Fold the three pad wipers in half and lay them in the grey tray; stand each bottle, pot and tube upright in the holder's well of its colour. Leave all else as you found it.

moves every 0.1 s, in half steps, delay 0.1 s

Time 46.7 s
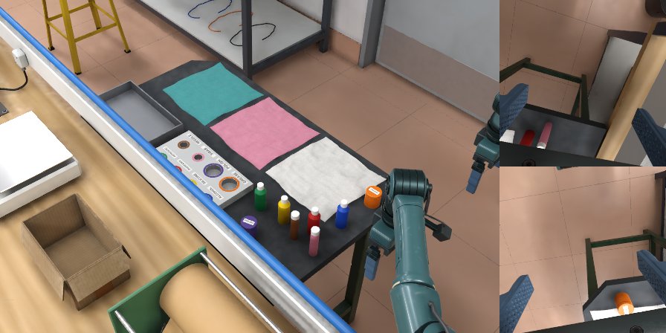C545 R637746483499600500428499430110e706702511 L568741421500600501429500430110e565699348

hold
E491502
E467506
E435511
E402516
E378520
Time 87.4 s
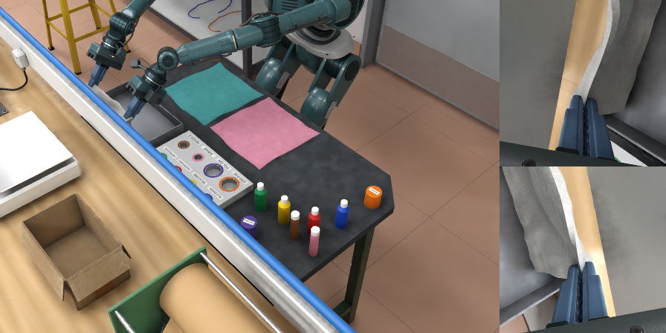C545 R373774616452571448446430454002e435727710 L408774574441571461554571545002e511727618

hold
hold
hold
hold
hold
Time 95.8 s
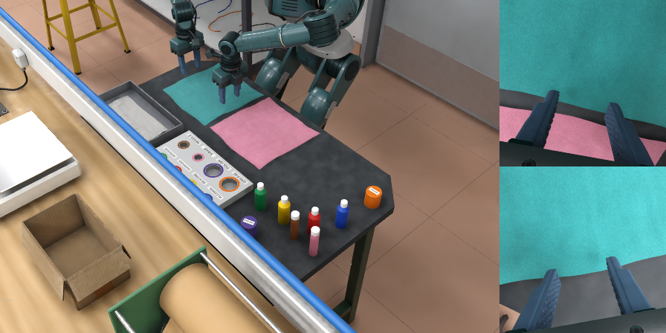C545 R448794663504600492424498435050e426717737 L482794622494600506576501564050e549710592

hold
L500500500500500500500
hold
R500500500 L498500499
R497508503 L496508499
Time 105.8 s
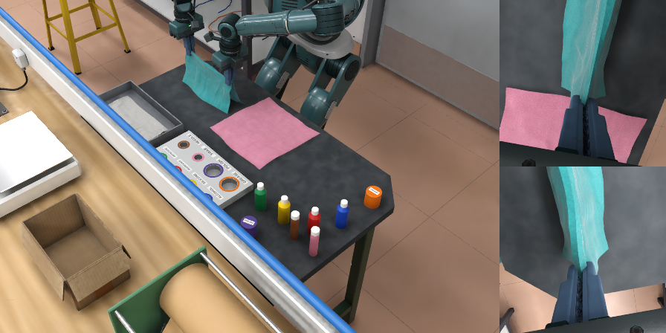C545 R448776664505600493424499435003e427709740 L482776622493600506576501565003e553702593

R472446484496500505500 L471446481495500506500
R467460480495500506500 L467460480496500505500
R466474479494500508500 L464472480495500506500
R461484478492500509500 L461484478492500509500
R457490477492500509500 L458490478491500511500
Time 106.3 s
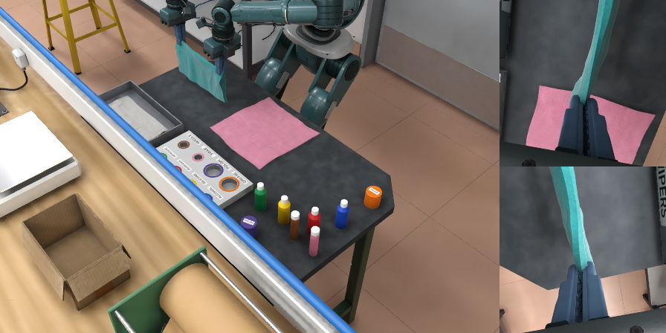C545 R441763660500599488424492435003e428705740 L475763617488599502576508565003e552698595

R454494474491500511500 L454494477491500511500
R449494473491502511500 L449496473491500511500e474496512
R445496472491500511500 L446496470490500512500
R444496471490500512500 L444494471490500512500
R442496469490500512500e502498488 L444496471491500511500
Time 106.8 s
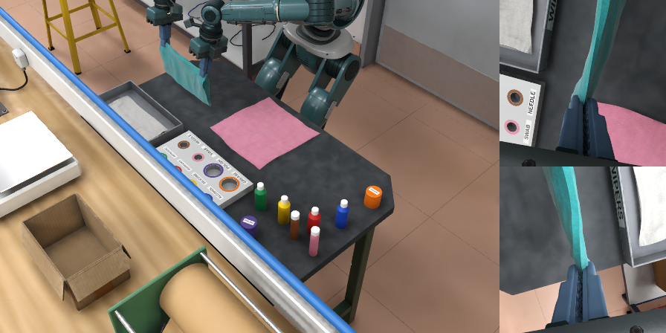C545 R428761653491598480425480436003e428706739 L462761610478597494574521563003e546698598

R442496469491500511500 L442498469491500511500
R443496468491500511500 L443498468490500512500
R445498466490500512500 L443498468490500512500
R445498466490500512500 L446498468490500512500
R448500466490500512500 L448498466490500512500
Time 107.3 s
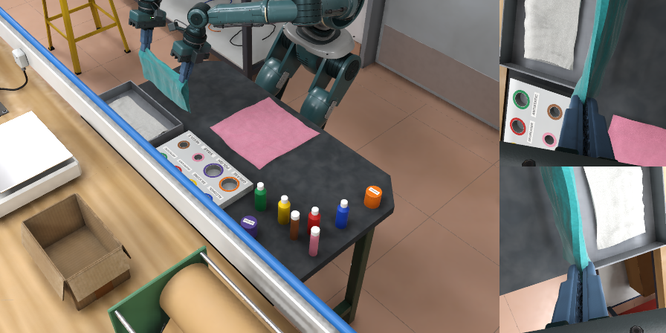C545 R411760643480594471429466439003e429707733 L445760601468593484571535561003e536701602

R449500465490500512500 L448500466490500512500
R447498463488500514500 L446500465488500514500
R447500463488500514500 L447500463488500514500
R444500463488500514500 L447500463488500514500
R446504462490500512500 L446502465490500515500
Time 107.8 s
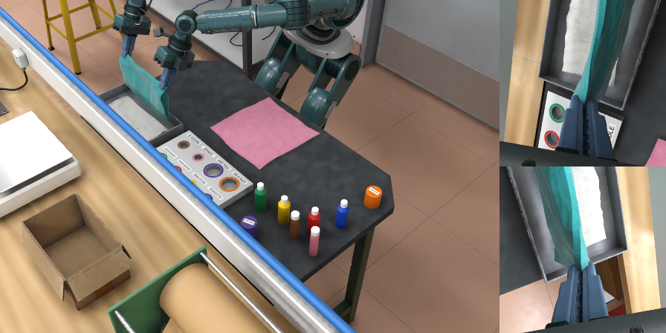C545 R398760635470588463433453443003e429710729 L433760592458588476567547557003e530705604

R447504463490500512500 L446504465490500515500
R450504463488500514500 L449504465490500512500
R452504464488500514500 L453504466488500514500
R456506468488500514500 L456504468488500514500
R461508469488500514500 L461508469490500512500
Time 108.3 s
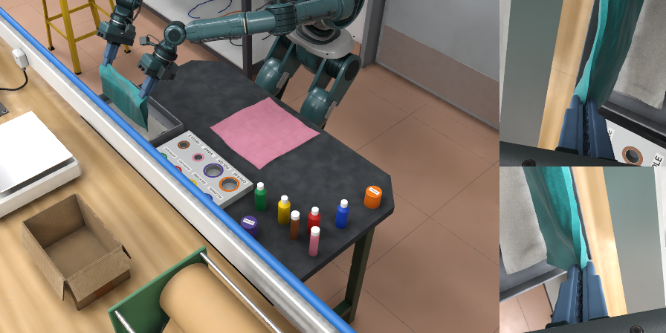C545 R383761625460580455439440448003e431716720 L419761583448579468561560552003e521712609

R466516472491500511500 L465514473491500511500
R469524474492500509500 L470524477492500509500
R477532478495500506500 L474532481494500508500
R482536484496500505500 L482536484
R488532490496500505500 L488532490497500503500
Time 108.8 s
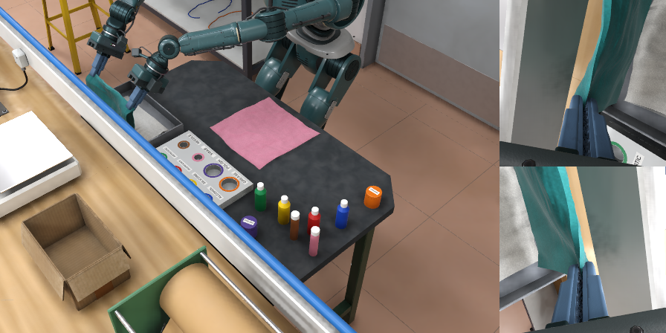C545 R375766617454572449445431452003e433722713 L410766575442572462555569547003e514721615

R492524494 L491524492497500503500
R495512496
hold
hold
L500500500
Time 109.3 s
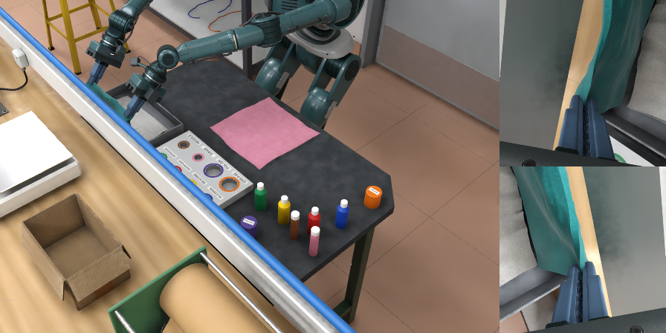C545 R373772616452571448446430454003e435726710 L408772574441570461554571546003e512726617

hold
hold
hold
hold
hold
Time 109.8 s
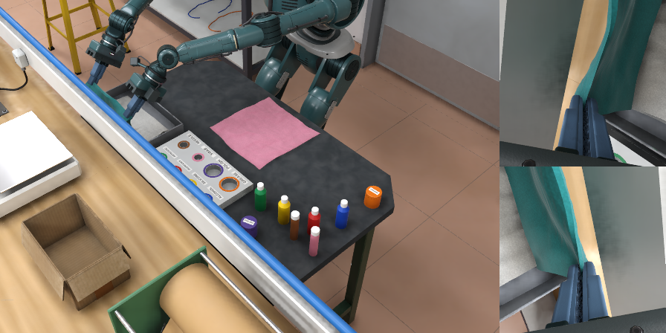C545 R373772616452571448446430454003e435726710 L408772574441570461554571546003e512726618

hold
hold
hold
hold
hold
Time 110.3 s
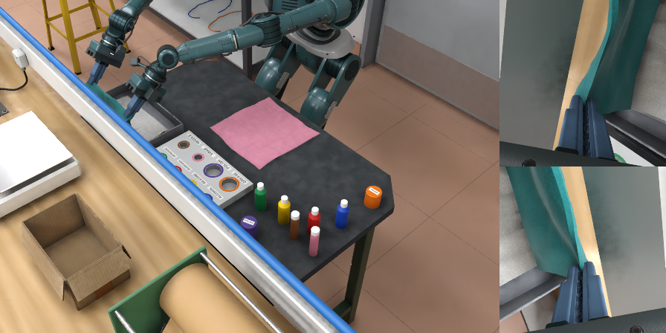C545 R373772616452571448446430454003e435726710 L408772574441570461554571546003e512726618

R503504503 L503504503
R506508505 L506508505
R511512509500502500500 L511512509
R514516512 L515516510501500498500
R516520516 L517520514
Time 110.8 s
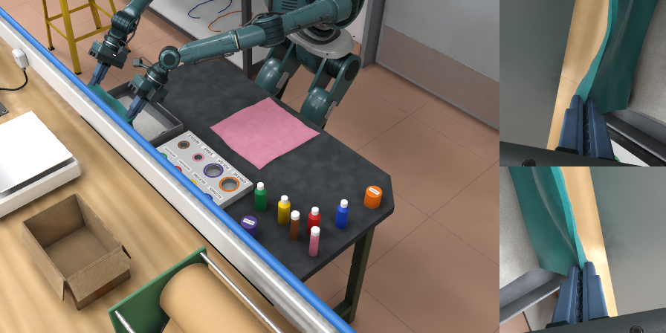C545 R374774617452571448446430454003e433726712 L410774575441570461554571546003e514725615

R517522517501500498500 L520524514501500498500
R520524517503500497500e492494519 L521526518503500497500e516486484
R520526517503500497500e493494518 L523526517503500497500e513484488
R519526518502500494500 L520524517503500497500
R520524517502500494500 L521524515504500495500
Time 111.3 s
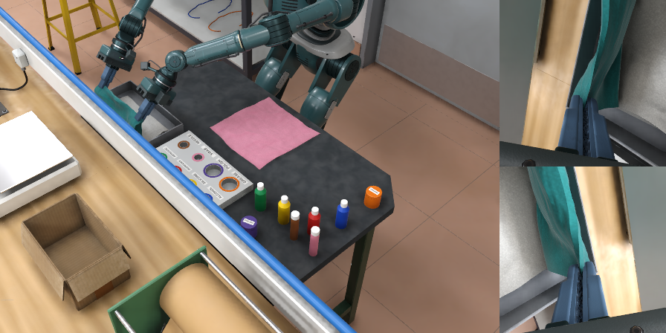C545 R379780622453572449445431453003e431725718 L415780579442572462555569547003e518722610

R521524515504500495500 L520526517505500494500
R520526517505500497500 L521526515504500495500
R520526517504500495500 L520526517504500495500
R520526517504500495500 L520524517504500495500
R517526517504500495500 L520526517504500495500
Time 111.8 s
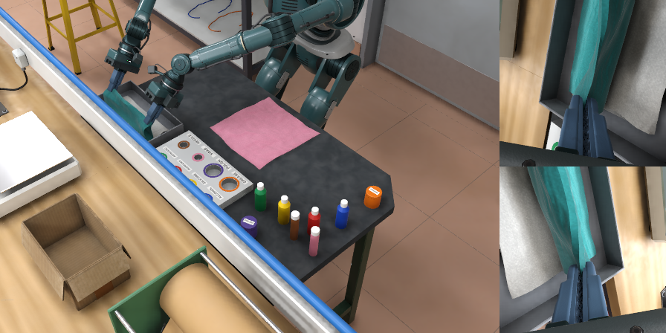C545 R385787626456576452442435451003e429725722 L420787584445576465558565549003e520721608

R520526517505500494500 L521526515504500495500
R520526517505500494500 L521526515505500494500
R520526517504500495500 L520526517505500494500
R518522516504500495500 L517522517504500495500
R515518513504500495500 L517518514504500495500
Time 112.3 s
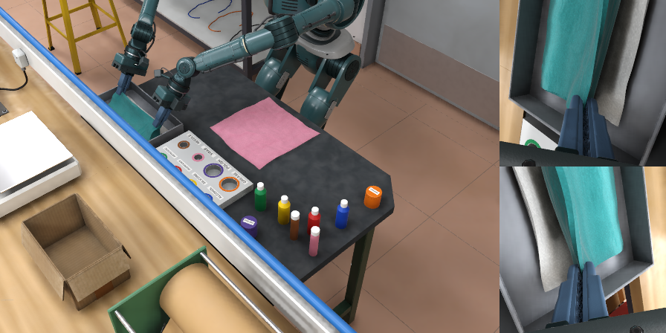C545 R390794631460580455438440448003e428727725 L426794589449580469561560552003e522721606

R512514510503500497500 L514512509
R509510508 L509510508503500497500
R505504504501500498500
L502502501
R500500500
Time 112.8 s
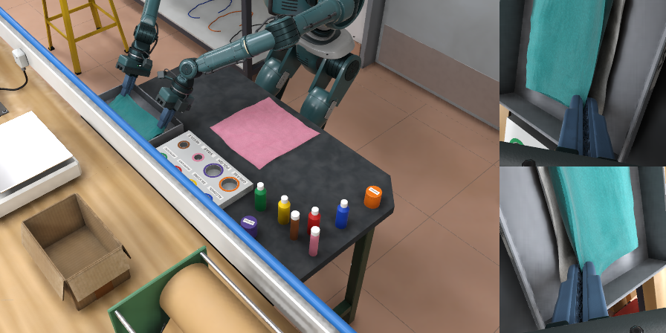C545 R392796633462581456437442447003e427727726 L428796590451582470562557553003e523721605

hold
R500500500500500500516 L500500500500500500516
hold
hold
hold
hold
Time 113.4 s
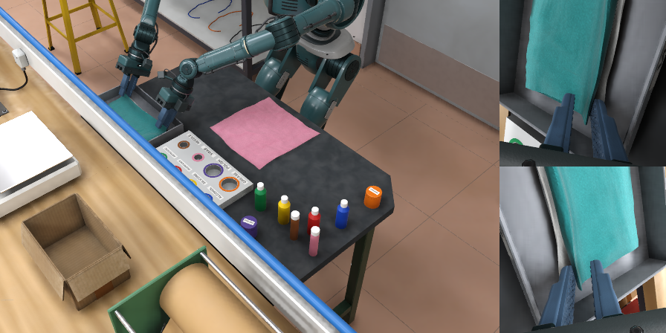C545 R392796633462582456437443447019e427727726 L428796590451582470562557553019e523721605

R503494503 L503494503
R506488505 L506488505
R511480509 L511480509
R514476512 L514476512
R517470514 L518470513
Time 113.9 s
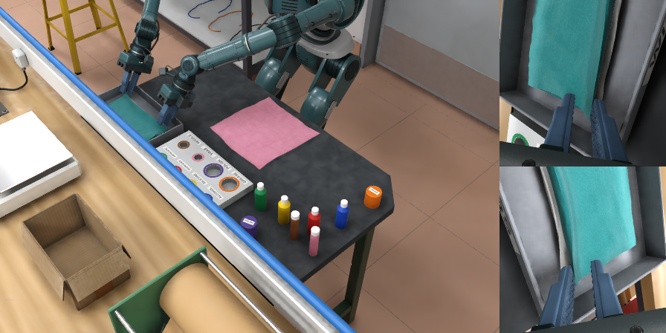C545 R394793634462581456437442447019e427726728 L430793592451582470562557553019e524719605

R518468516501500498500 L520466514500500497500
R520466517504500495500 L520464517502500494500
R521466518506500492500 L521466518506500492500
R521466518508500491500e502468510 L523466517508500491500
R523466517508500491500e502472510 L521468518508500491500
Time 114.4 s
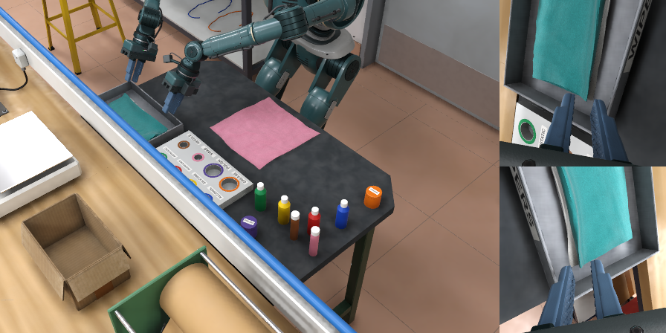C545 R399784639465584459435447446019e426720733 L435784596454584472565553555019e529712603

R520470517506500492500 L518470516506500492500
R518476516506500492500 L517474514505500494500
R512482510505500494500 L512480510505500494500
R508486506504500495500 L509488508
R505494504 L505494504
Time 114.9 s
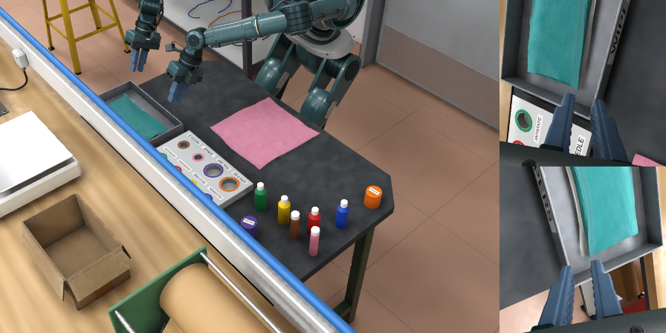C545 R404777642470588464432454443019e426715736 L439777600459588477568546557019e532707602

R502498501
hold
hold
R511500499501500498504 L511500499501500498504
R525500498503500497508 L524500497504500495508
R541500495504500495500 L539500494505500494500
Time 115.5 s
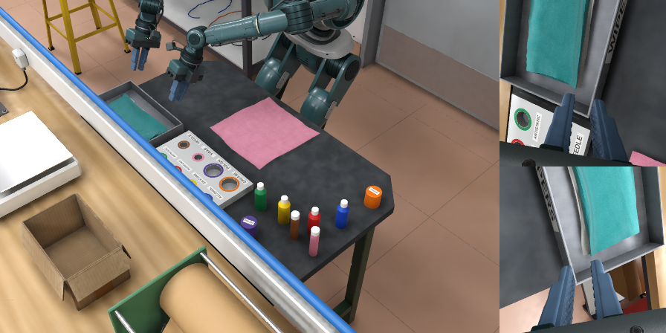C545 R405777643471589465431455443019e427714736 L441777601460589478568545558019e533706601

R549502494505498494504 L551502496505500494504e534486484
R563502493506498492500 L563502493506500492500
R570502491508500491504 L570502491508500491504
R573502488508500491500 L573502488509500489500
R571502487508500491503 L573504485508500488503
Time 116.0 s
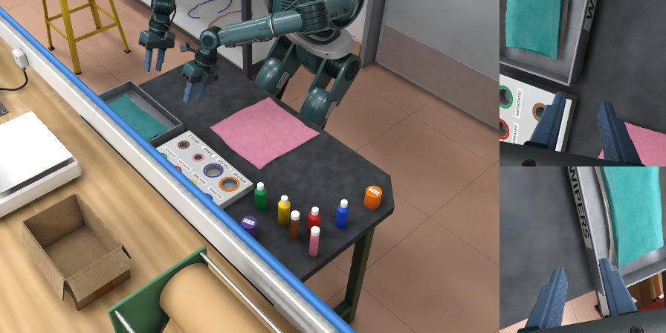C545 R420777641477592469429463440035e428712732 L455777599465592483571538560035e544704596

R571504487509500489500 L570504486508500488500
R570504486509500489504e515490460 L570504486509500489504
R568504482508500491500 L568504482509498489500
R566504480508500491504 L566504480508498491504
R565506479508500491500 L565504479508500491500
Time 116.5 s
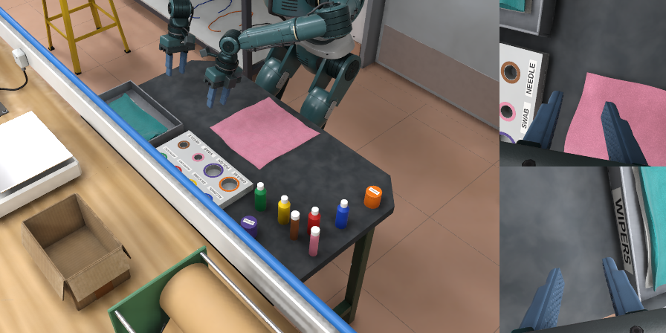C545 R439778637486596476426474438042e431710722 L474778595475596490574526563042e559704591

R565506479506500492504 L565506476506500492504e552504491
R565508476505500494500 L563510475506500492500e552510491
R563512475505500494500 L562512476506500492500e554528488
R563516475505500494500 L562514476505500494500e555530491
R563518475506500492500 L563518472504500493500e554522496
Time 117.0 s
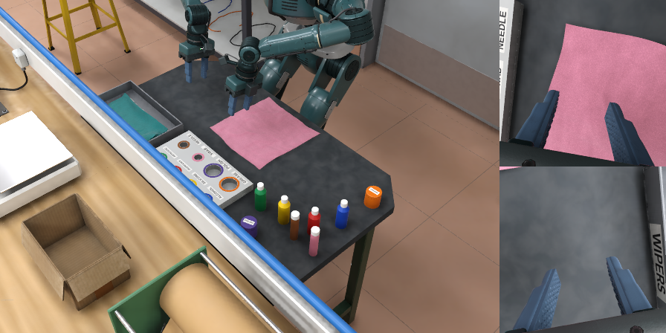C545 R457780631492598482425483436050e437711710 L492780589481598496575517564050e574708588

R563520472506500492500 L561520471504500493500
R561522471505498494500 L560522469506500492500
R561524471505500494500 L560524469506500492500e545532499
R561524468505500494500 L560526469505500494500e544536501
R561528468505500494500 L560528467505500494500
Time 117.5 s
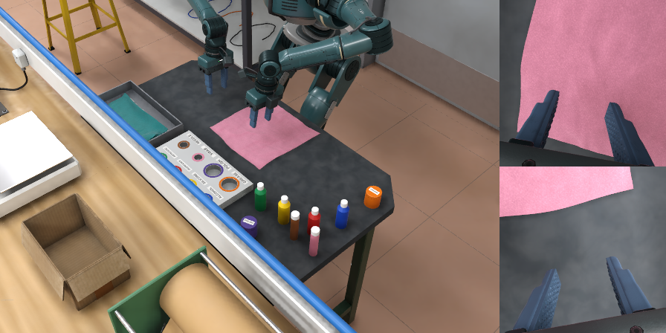C545 R473786623499599488424491436050e445716698 L508786581488599501576509565050e587714587

R558530468504500493500 L558528465506500492500
R553528469504500493500 L551528467504500493500
R545524472504500495500 L545526472502500494500
R534518479503500497500 L532518477504500495500
R523512485 L521512484
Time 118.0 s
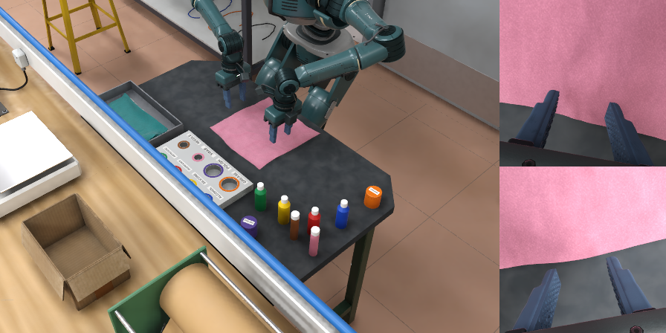C545 R489794614505600493424499435050e458724685 L524794572494600506576501565050e597721588

R511506491 L509506492
hold
hold
hold
R502508501501500498500 L502508501
R502516501 L502516501
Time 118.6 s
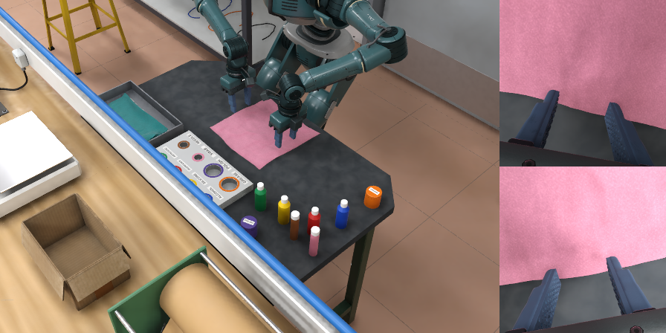C545 R492795613505600493424500435050e460725684 L526795571495600507576500565050e598721588

R502522501 L502522501
R500522500 L500522500e497516497
R500520500 L500520500e498514499
R500518500 L503516500
R502516501 L500512500
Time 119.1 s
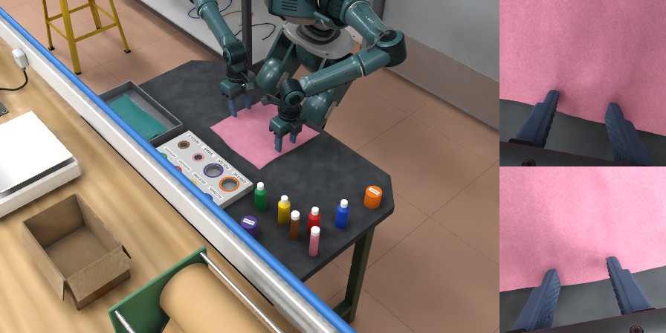C545 R492800613506600494424500435050e460728684 L527800571495600507576500565050e597724588

R500512500 L500510500
R500508500 L500508500
hold
hold
R500504500500500500492 L500502500500500500492
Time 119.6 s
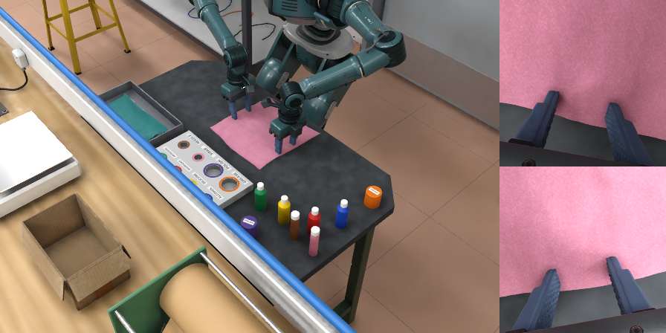C545 R492803613506600493424500435050e460730684 L527802571495600506576500565050e597724588

hold
hold
hold
R502504501501500498492 L500502500501500498492
hold
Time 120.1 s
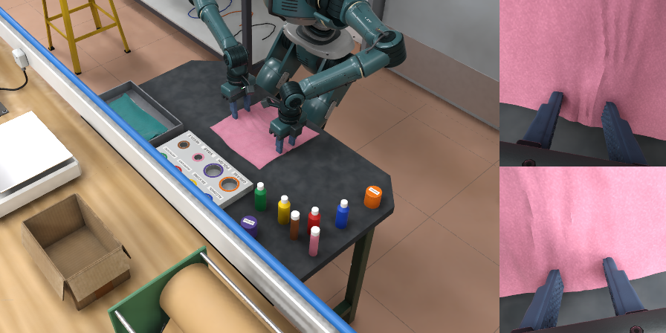C545 R492803613505600493424500435034e460730684 L526802571495600506576500565034e597724588

R502504501501500498497
hold
R502504501501500498494 L502502501500500500492
hold
hold
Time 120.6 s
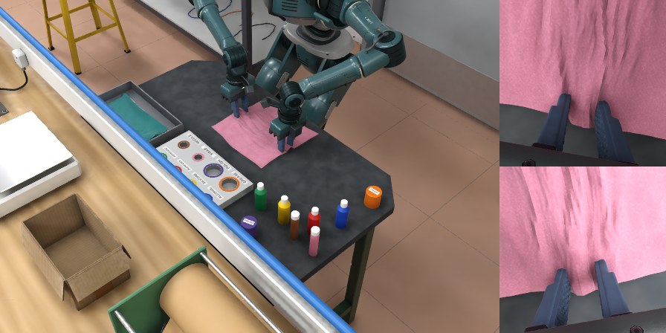C545 R491803613506600493424500435026e460730684 L527802571495600506576500565026e597724588

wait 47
R503504503500500500492 L500502500500500500492
hold
hold
hold
L500502500500500500497
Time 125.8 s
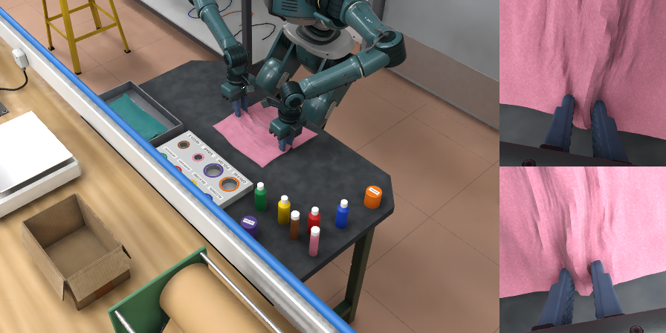C545 R492803613505600493424500435019e460729684 L527802571495600506576500565018e597724588

R500504500501500498497
R500504500501500498491 L500502500500500500494
hold
hold
hold
R502504501500500500495 L500502500500500500495
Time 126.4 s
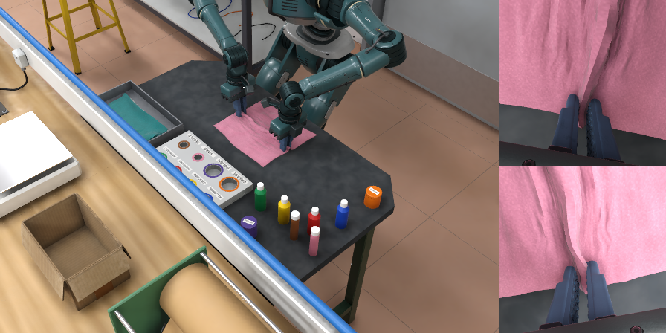C545 R492803613506600493424500435010e460730684 L527802571495600506576500565010e597724588

R502504501500500500495 L500502500500500500495
hold
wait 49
R500494500 L500494497
R500484500 L500482497
R498468499 L498468499
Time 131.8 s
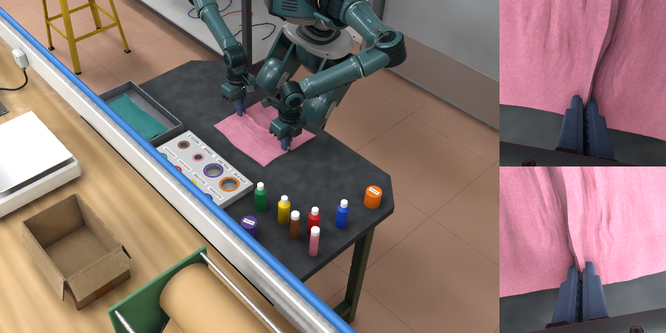C545 R492802613506600493424500435003e460729684 L527801571495600506576500565003e598724588

R500458500 L500458500
R500450500 L500450500
R500444500 L500446500
R499444502 L500444500
R500446500 L500446500
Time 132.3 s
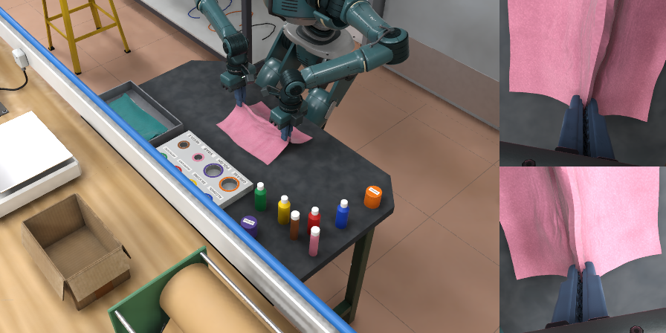C545 R492791613506600493424500435003e459723685 L527790571494600506576500565003e600722589

R500448500 L500450500
R498450499 L498450499
R494450500 L493450499e494480500
R487448502497500503500 L486450501499500502500
R475448505496500505500 L476448503496500505500
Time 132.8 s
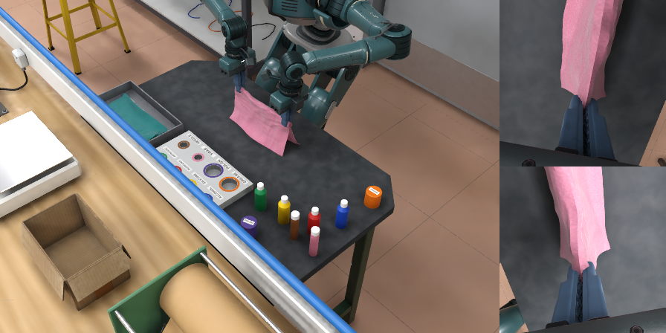C545 R491776613506600493424500435003e459716686 L526776571494600506576500565003e600719590

R465450507496500505500 L465450507496500505500
R458458509496500505500 L458458509496500505500
R454466511496500505500 L455468509496500505500
R454478511498500506500 L455478509496500505500
R455488509498500506500 L454488511495500506500
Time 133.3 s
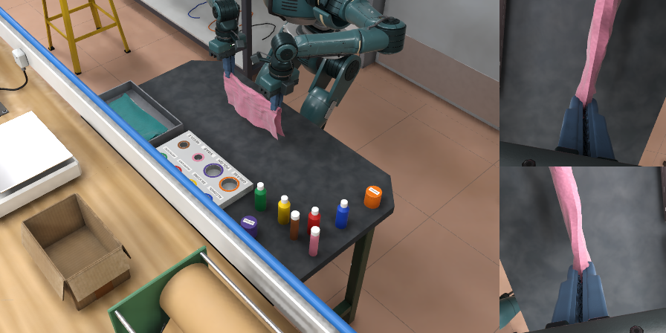C545 R481763615501599489424493436003e454708692 L516763573490599502576506565003e593713588

R454494511496500505500 L456494512495500506500
R453496512495500506500 L454496514495500506500
R450496516495500506500e475488529 L450496516495500506500e467484498
R449496517495500506500 L449496517495500506500e466482500
R448494519495500506500 L448496519495500506500
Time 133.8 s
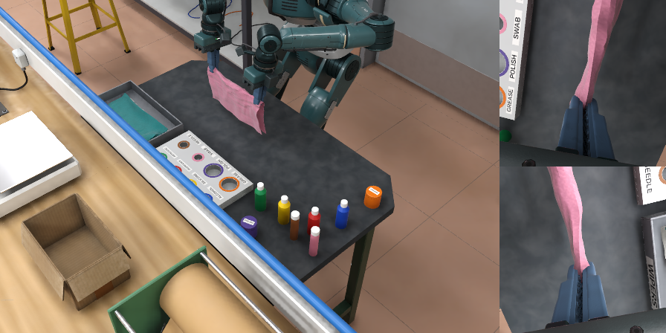C545 R469762618496599485424488436003e448706698 L504762576485599498576513564003e586711588

R445496519495500506500 L446496520495500506500
R443496518495500506500 L445496519495500506500
R444498520496500505500 L445496519495500506500
R442496519496500505500 L444498520495500506500
R442498519495500506500 L442498519495500506500
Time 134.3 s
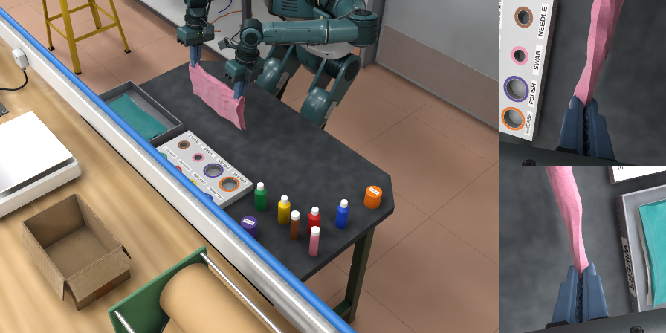C545 R454761623491598481425481437003e441705707 L489761581480598493575520563003e575707588

R442498519495500506500 L443498518495500506500
R440496518496500507500 L442498519496500507500
R442498516496500507500 L440496518496500507500
R440498515495500506500 L442498516495500506500e453488512
R442498513495500506500 L443498515495500506500
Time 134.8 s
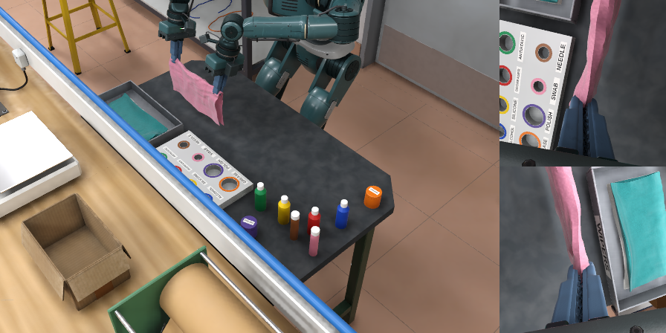C545 R437760629485596476427473438003e435706717 L472760587474596489573527562003e559705590

R443498512495500506500 L443498512494500508500
R444500510495500506500 L444500510494500508500
R444500508495500506500 L444498508495502506500
R445498503495500506500 L446498504495500506500
R446498502495500506500 L446500502495500506500
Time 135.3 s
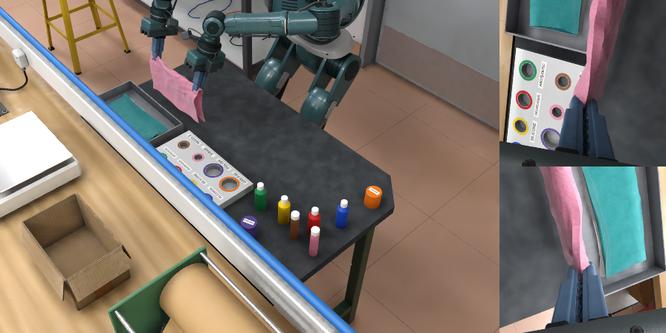C545 R423759631480594472428466439003e432708722 L458759589469594485572534561003e549705593

R446500499494500508500 L446500499492500509500
R444500495491500511500 L444498495491500511500
R441498492490500512500 L441500492490500512500
R438500490490500512500 L438500490490500512500
R435502487490500512500 L437502488491500514500
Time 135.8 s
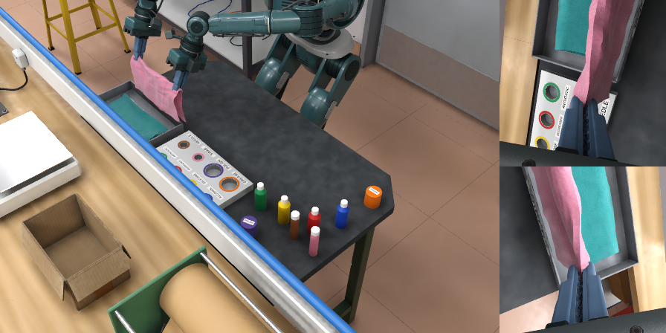C545 R408759631473590465431457442003e431710724 L443759588462590478569543558003e538707598

R436502485490500512500 L435502487491500514500
R438502484490500512500 L436502485490500512500
R439502482490500512500e502510486 L438502484490500512500
R442502479490500512500e504510485 L442504482490500512500
R446504480490500512500 L447504479490502512500
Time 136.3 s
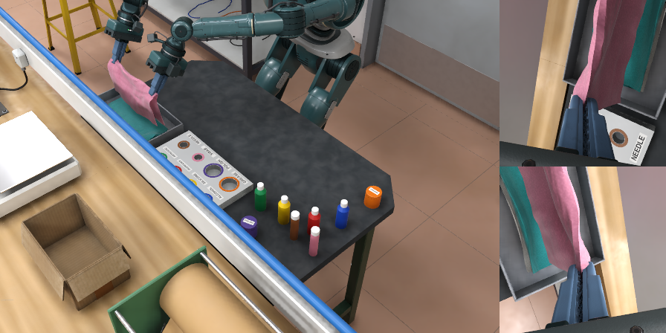C545 R390760627463583457437444446003e430714723 L426760584452583470563556554003e526711605

R453506478490500512500 L453504478490500512500
R458506478490500512500 L458506478490500512500
R467514477491500511500 L466514479491500511500
R473524477494500508500 L473526480492500509500
R477534481495500506500 L477534483495500506500
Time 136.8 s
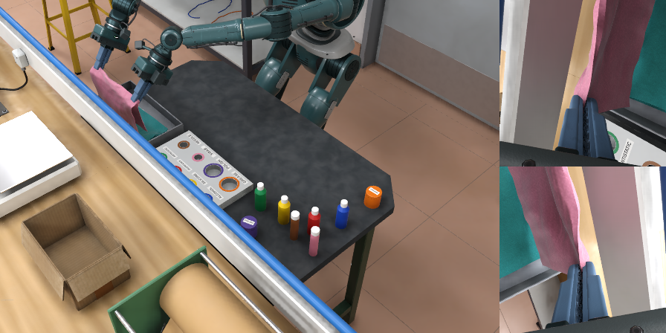C545 R378762621455574450443433452003e432719718 L414762579444575464557566548003e518718611

R483538486496500505500 L483538486496500505500
R489534491497500503500 L486532491
R492522494497500503500 L492522494497500503500
R495512496 L497510497
hold
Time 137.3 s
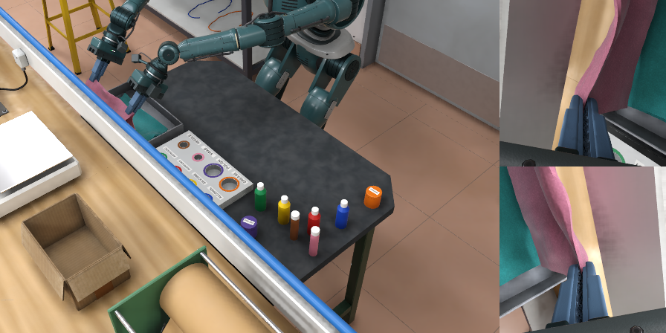C545 R374770617453571448446430454003e433725713 L409770575441571461555570546003e514725615

hold
hold
hold
hold
hold
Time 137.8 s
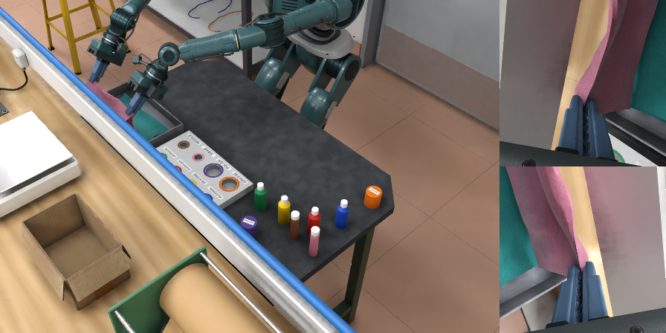C545 R374771617452571448446430454003e433725713 L409771575441571461554570546003e514725615

hold
hold
hold
hold
hold
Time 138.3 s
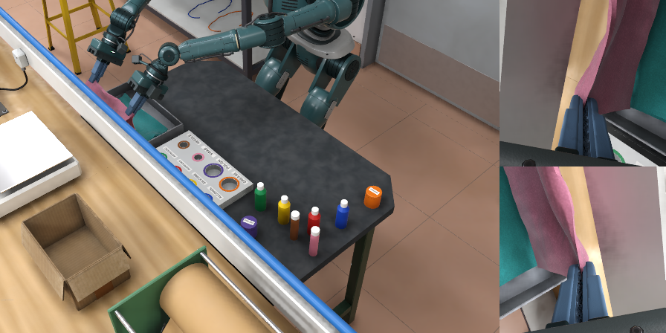C545 R374771617452571448446430454003e433725713 L409771575441571461554570546003e514725615

hold
hold
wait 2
R503504503 L503504503
R506508505 L506510505
R509512508 L509514508
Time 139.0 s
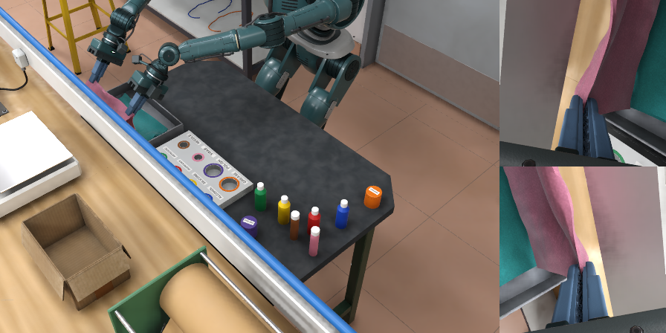C545 R374771617452571448446430454003e433725714 L410771575441571461554570546003e515725614

R515516510 L512518510502500501500
R517520514 L518520513
R518522516498502499500 L521522515
R520524517 L521524515
R520524517 L520526517e513488488
